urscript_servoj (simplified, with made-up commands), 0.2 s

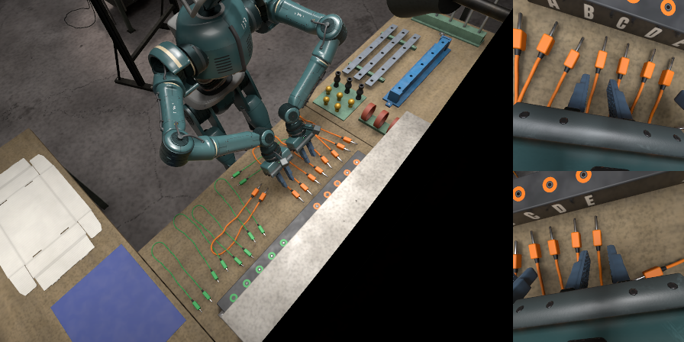R joints 94 38 -121 112 -133 60 -87, 495 -154 75, 50 0 -86, 0 -100 0, 28. L joints 96 4 -125 96 -121 60 -70, 486 -13 60, 49 1 -87, 3 -100 1, 28. Torso joints 394. Base. Camera 872 -577 1134, -40 31 -86, 72 68 -9
right: servoj([1.6328, 0.6617, -2.1066, 1.9581, -2.3270, 1.0394, -1.5262])
right: rq_move(191)
left: servoj([1.6761, 0.0632, -2.1783, 1.6714, -2.1183, 1.0520, -1.2210])
left: rq_move(190)
set_torso([0.394])
set_base([0.000, 0.000, 0.0000])

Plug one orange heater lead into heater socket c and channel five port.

right: servoj([1.6332, 0.6618, -2.1061, 1.9581, -2.3252, 1.0400, -1.5270])
left: servoj([1.6643, 0.0604, -2.1818, 1.6346, -2.1140, 1.0335, -1.2465])
